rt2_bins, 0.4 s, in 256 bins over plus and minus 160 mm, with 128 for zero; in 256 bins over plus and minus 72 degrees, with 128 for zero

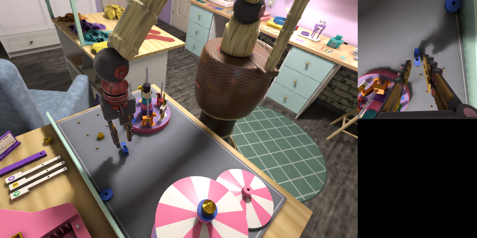R 640 337 91, -1 0 -100, 98 18 -1, 30. Camera 638 780 618, -29 -66 -70, -95 29 12

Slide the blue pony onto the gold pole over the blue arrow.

0 128 128 102 128 128 128 197
